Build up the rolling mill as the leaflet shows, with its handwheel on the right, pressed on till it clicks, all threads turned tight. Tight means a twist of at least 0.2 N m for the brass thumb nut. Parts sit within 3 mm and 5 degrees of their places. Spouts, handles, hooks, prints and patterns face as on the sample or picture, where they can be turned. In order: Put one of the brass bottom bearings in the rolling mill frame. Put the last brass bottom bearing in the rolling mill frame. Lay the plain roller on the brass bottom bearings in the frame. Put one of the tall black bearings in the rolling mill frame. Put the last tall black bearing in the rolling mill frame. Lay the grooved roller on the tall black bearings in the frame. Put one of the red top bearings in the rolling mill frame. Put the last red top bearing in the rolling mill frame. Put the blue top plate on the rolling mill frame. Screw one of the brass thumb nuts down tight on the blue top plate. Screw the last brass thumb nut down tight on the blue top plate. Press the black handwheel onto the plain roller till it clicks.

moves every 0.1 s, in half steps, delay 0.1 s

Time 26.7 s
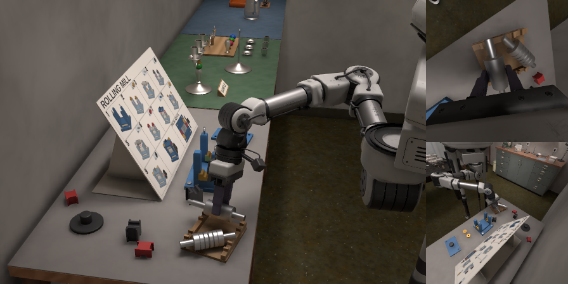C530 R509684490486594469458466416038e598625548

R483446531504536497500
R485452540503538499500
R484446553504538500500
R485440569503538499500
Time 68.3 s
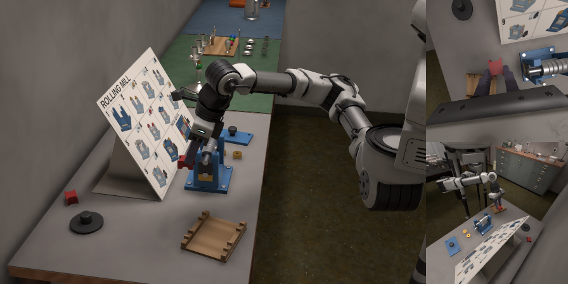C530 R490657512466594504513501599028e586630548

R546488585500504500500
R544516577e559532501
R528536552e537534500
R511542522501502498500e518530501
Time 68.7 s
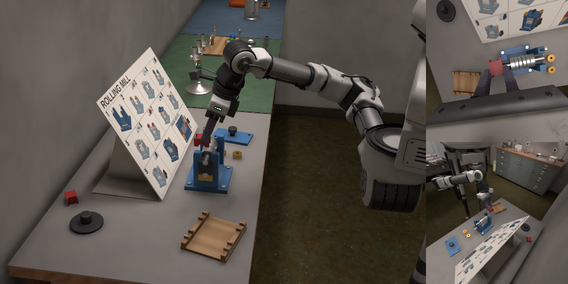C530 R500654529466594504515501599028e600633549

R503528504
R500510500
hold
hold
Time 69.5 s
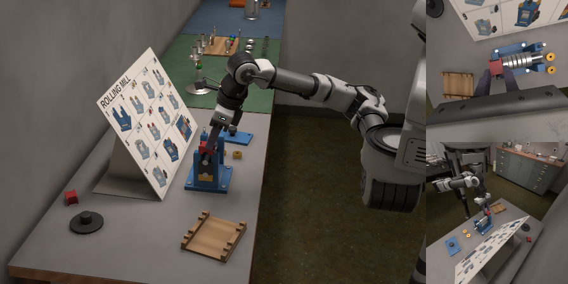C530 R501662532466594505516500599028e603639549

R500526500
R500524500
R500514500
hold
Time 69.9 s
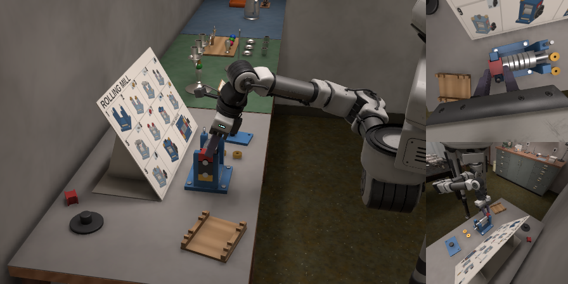C530 R501667532466594505516500599028e604641549

hold
R500500500500500500511
hold
hold
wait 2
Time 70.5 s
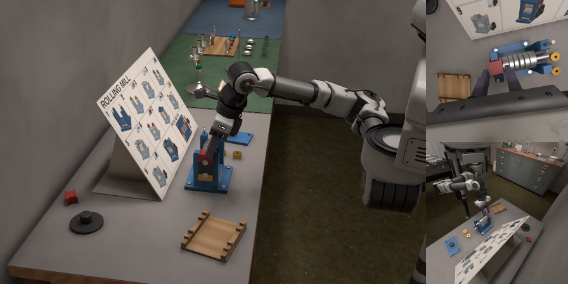C530 R501667532466594505516500599039e604642549

hold
R491484495500502500500
R479470488500506500505
R453468474502514501500
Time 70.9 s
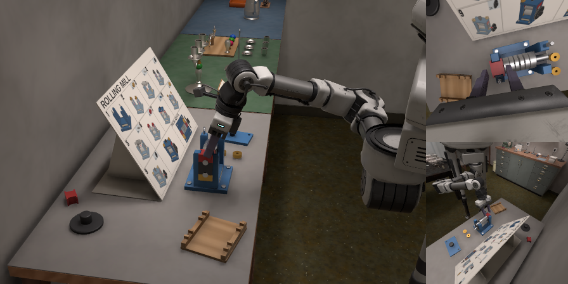C530 R500665532466594506517500599044e603641549

R428472460504522500500
R414474452504526500500
R414474450503528502500
R413478451503528502500
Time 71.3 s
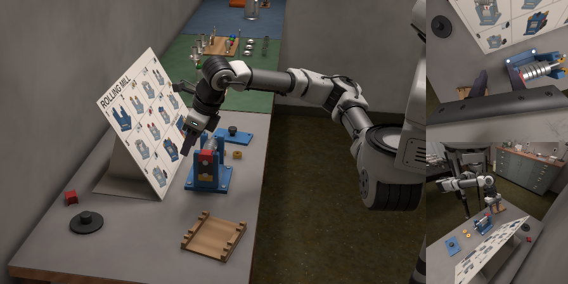C530 R485659523467594513533498595044e587632549

R410486452503528502500
R406496455504528505500
R405504457504528505500
R409514461506528506500
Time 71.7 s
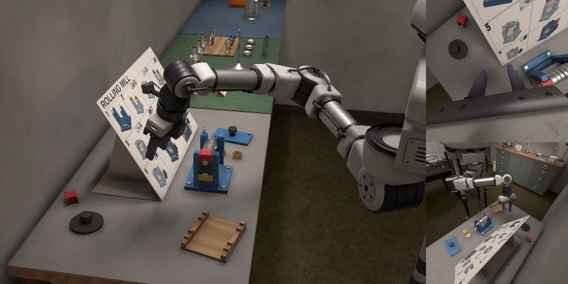C530 R466657513469593522552497585044e564623542

R414522470506530506500
R414534482505532507500
R412544490507532508500
R411552499507530508500
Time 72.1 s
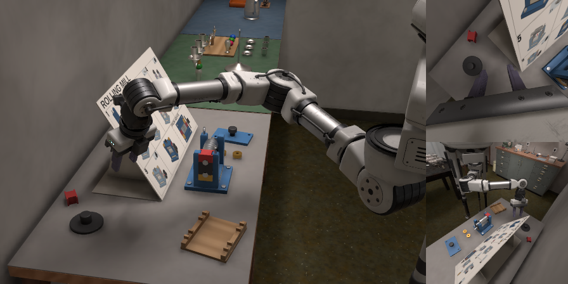C530 R447662507472590532570496571044e544621532

R412558506507528508500
R414562514505526507500
R415564517505522507500
R420566520505520507500
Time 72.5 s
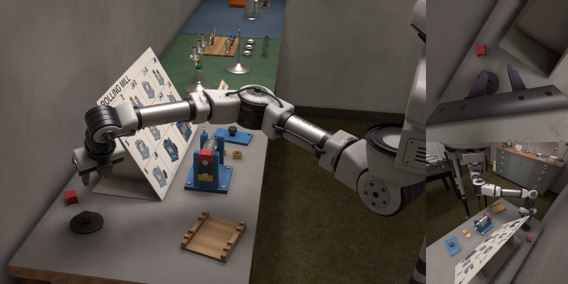C530 R428674509475588541583498555044e528627519

R427564521505518507500
R441552520505514507500
R460536514503510506500
R481520510
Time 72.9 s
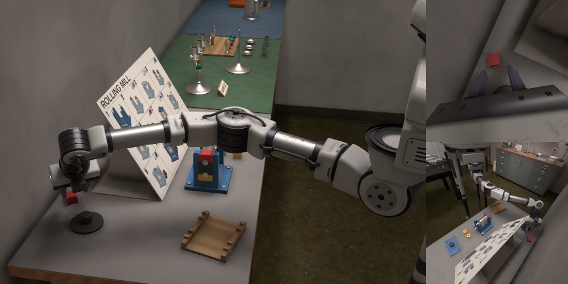C530 R414684512476585546589500545044e516634505

R493508505502502501500
R499502502
hold
hold
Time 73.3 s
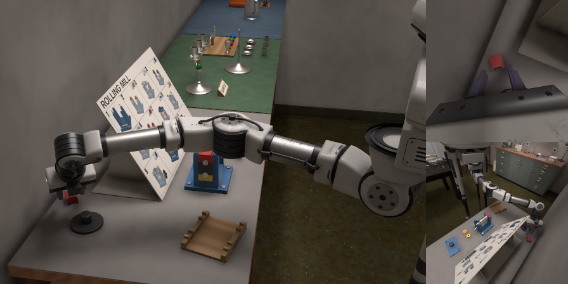C530 R411687513476584548590501543044e514636501

hold
R499510506
R498520512
R497526514
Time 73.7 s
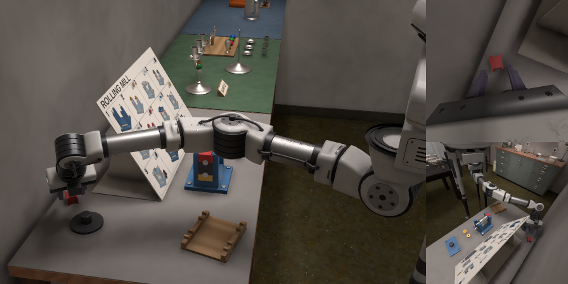C530 R411687513476584548590501543044e514637501

R496522511
R496512507
R498504503
hold
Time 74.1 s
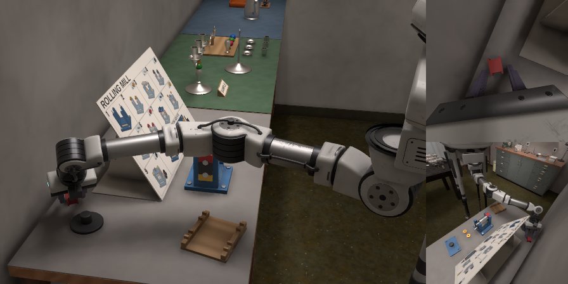C530 R410692516476584548590501543044e513639501

R500502500500500500460
R500500500500500500460
R500500500500500500460
hold
R500500500500500500460
hold
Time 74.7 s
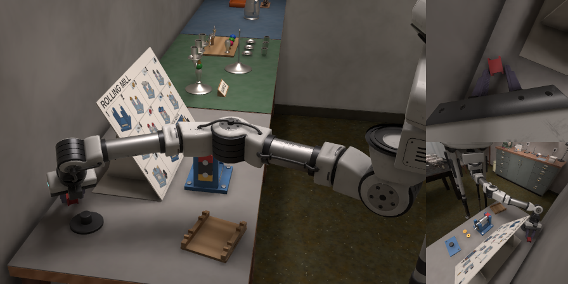C530 R410692516476584548590501543028e513639501

hold
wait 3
R509484496498498499500
R523464492498494499500
R544440486498490499500
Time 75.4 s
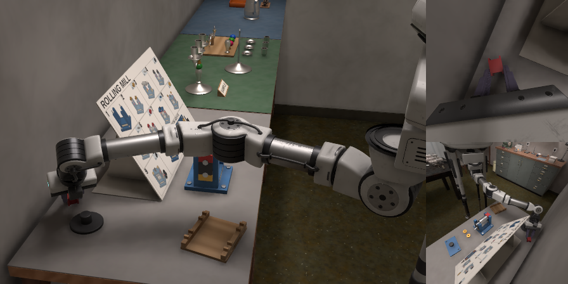C530 R411691515476585547590501543028e514638502

R563428478498486499500
R572422474497482498500e560460572
R575422473497482496500e557464562
R575422473497482496500e556460552
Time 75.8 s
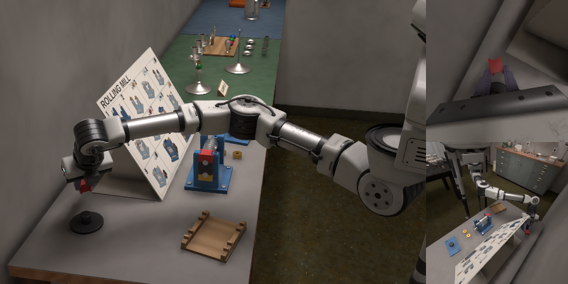C530 R423677511472585544585501552028e524630516

R575422473497482496500
R579426477497480498500
R582428484498480499500
R588434494498480499500
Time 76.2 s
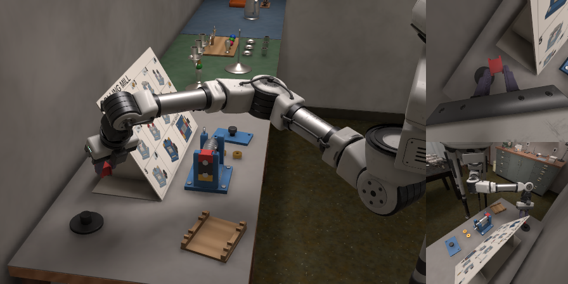C530 R440661506468587538577501564028e537622527

R593440501499478497500
R595450514499478497500
R597458524498478499500
R598468534498478499500
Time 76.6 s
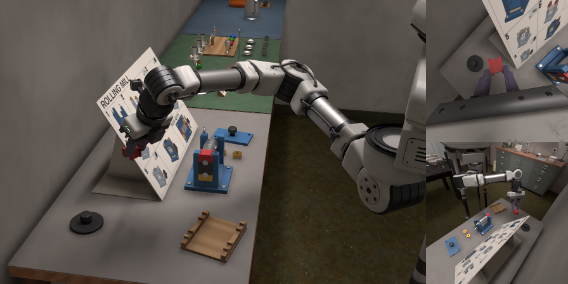C530 R459649506463587533566500575028e554616536

R599478541498478499500e609522542
R596488549500480500500e612534537
R594496557500480500500
R591502562500482500500
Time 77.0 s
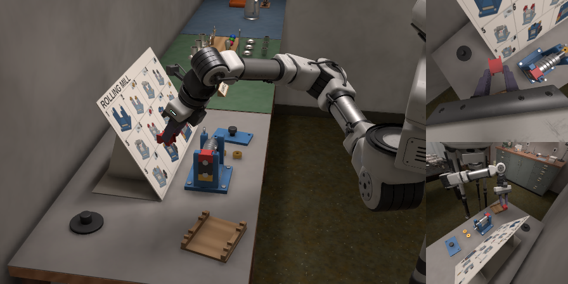C530 R480644514458587526554500584028e577620545

R587506566499482502500
R581512572499482502500
R574518577501480503500
R562528582502478501500
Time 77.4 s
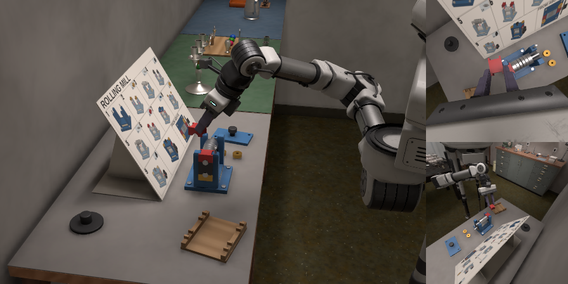C530 R498646528454587520542501591028e602631548

R546534587501478503500
R524544589503476504500
R505550585503476504500e518564492
R493544567503482504500
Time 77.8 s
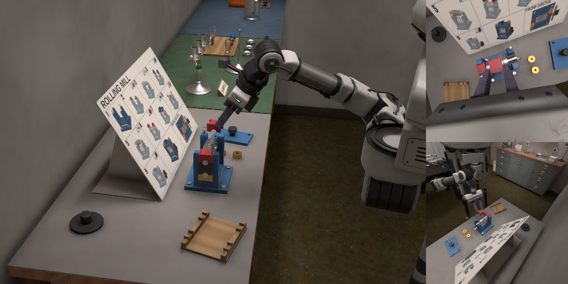C530 R508651544450586513528501596028e617644546

R488530546503488504500
R492514523502494501500
hold
hold
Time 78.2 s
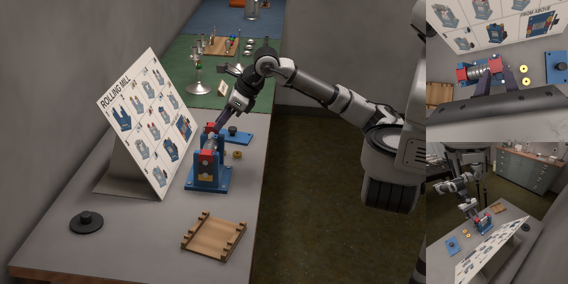C530 R506660557447584508516501599028e617652545

hold
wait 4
R500506500
R501514498
R501522498
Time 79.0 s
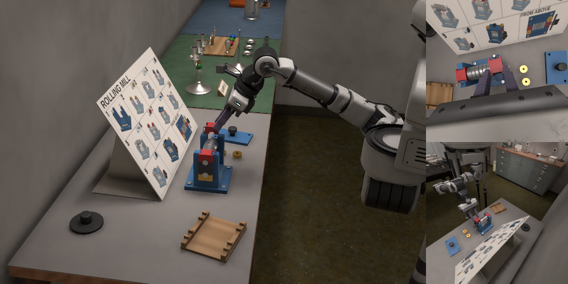C530 R506660557447584508516500599028e617652545

R500526500501500498500
R500526500
R500522500500500500500
R500514500
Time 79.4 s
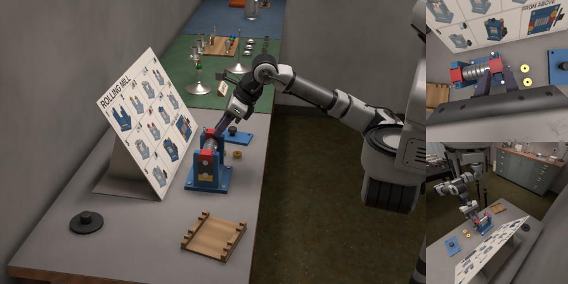C530 R506665557448585508516500599028e618655545

hold
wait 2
R500498500500500500511
hold
hold
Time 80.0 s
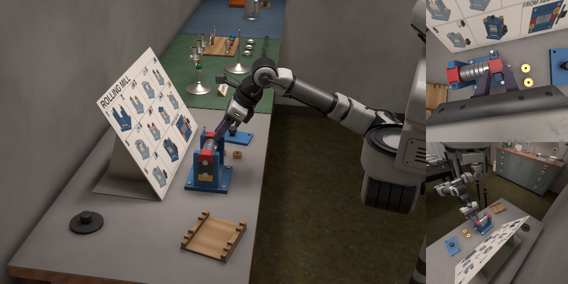C530 R506667557447585508516500599028e618656545

hold
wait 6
R500502500
hold
hold
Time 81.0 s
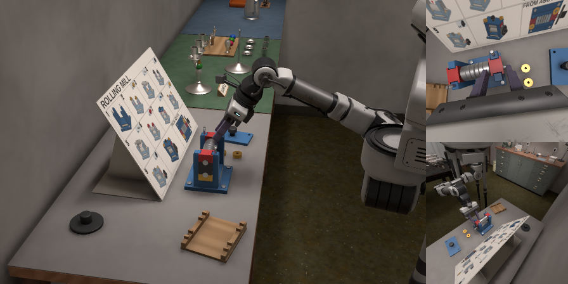C530 R506667557447585508516500599039e618656545

hold
R500482500500502500500
R502468501498506499509
R505468507497516496500
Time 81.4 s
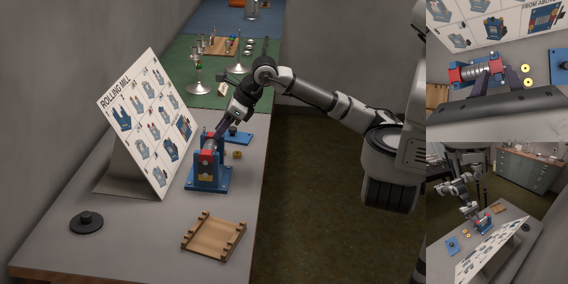C530 R506665557447585509517500599039e618655545

R508478518497526494500
R516488541497530494500
R525498562497532494500
R533506580496532495500
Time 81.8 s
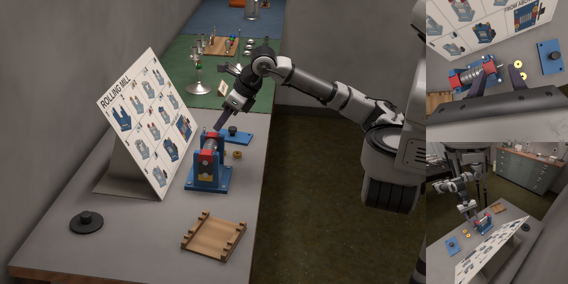C530 R508661563453587516535502594048e617649546

R536510591497532496500
R538514592497532496500
R534518583500532496500
R529524576500534496500
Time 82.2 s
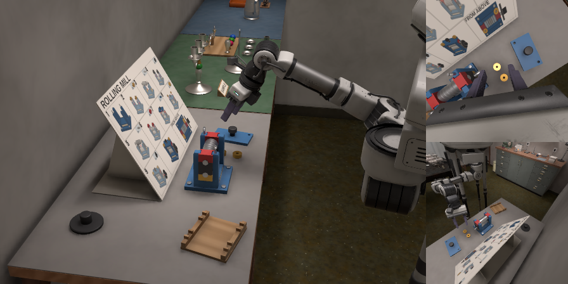C530 R516663582461589524556503583048e619647546

R524530568501534498500
R519540561501534498500
R514546553501536498500
R507552545503536499500
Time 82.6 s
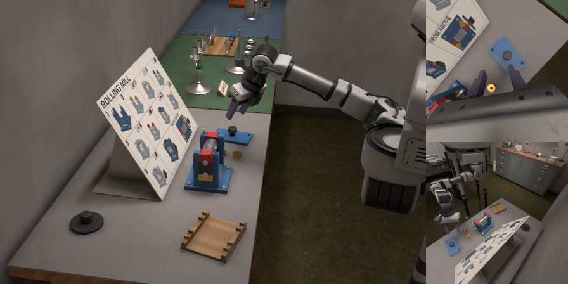C530 R520670596469589533575502566048e618647546

R506556538504534500500e486528501
R503550527503528502500
R499540518502520501500
R498522508502510501500
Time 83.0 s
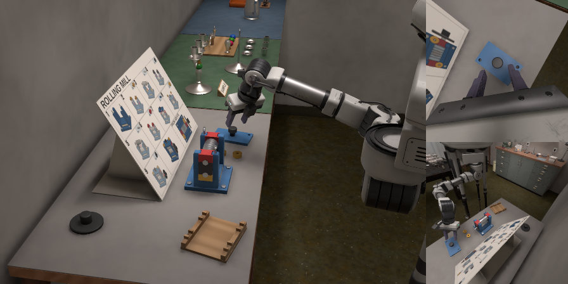C530 R521681604477589540588501547048e615652546

R499508502500504500500
hold
hold
R497510505
